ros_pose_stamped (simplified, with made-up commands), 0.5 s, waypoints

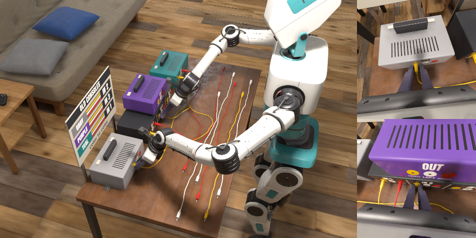R 613 54 58, 51 15 -85, 1 -99 -17, 11. L 609 385 58, 51 0 -86, 0 -100 0, 22. Base. Camera 116 1309 1343, 23 -68 -70, -95 -31 -1
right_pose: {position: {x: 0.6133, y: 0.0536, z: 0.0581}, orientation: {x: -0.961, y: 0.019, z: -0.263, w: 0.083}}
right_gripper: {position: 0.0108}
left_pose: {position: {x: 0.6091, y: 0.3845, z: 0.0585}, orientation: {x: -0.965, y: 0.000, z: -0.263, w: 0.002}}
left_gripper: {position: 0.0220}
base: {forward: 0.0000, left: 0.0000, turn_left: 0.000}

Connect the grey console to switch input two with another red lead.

right_pose: {position: {x: 0.6070, y: 0.0525, z: 0.0631}, orientation: {x: -0.962, y: 0.019, z: -0.260, w: 0.083}}
right_gripper: {position: 0.0218}
left_pose: {position: {x: 0.6049, y: 0.3844, z: 0.0630}, orientation: {x: -0.965, y: -0.008, z: -0.264, w: 0.004}}
base: {forward: 0.0001, left: 0.0000, turn_left: 0.000}
